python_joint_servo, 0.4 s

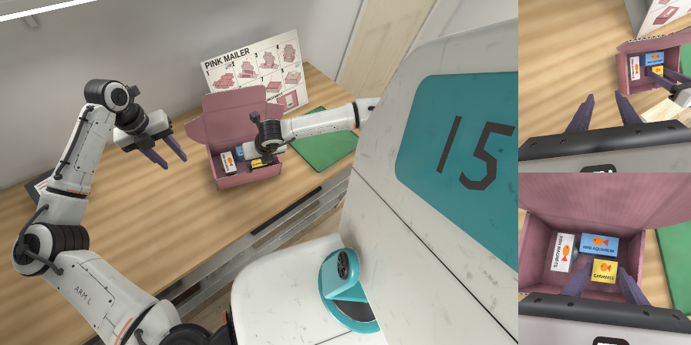R joints 105 10 -115 88 -96 64 -100, 547 -14 41, 35 1 -94, 2 -100 0, 65. L joints 85 45 -64 79 95 -103 37, 531 253 162, 1 -26 -97, 3 -97 26, 50. Torso joints 289. Base. Camera 65 147 744, 52 -18 -84, -28 -96 3
right.servo_j([1.829, 0.177, -2.003, 1.544, -1.671, 1.113, -1.750])
right.gripper.move(0.065)
left.servo_j([1.492, 0.791, -1.120, 1.382, 1.656, -1.798, 0.647])
left.gripper.move(0.050)
torso.move(0.289)
base.move(0.000, 0.000, 0.000)

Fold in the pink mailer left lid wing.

right.servo_j([1.898, 0.212, -1.943, 1.554, -1.592, 1.179, -1.795])
left.servo_j([1.503, 0.774, -1.114, 1.378, 1.639, -1.801, 0.517])
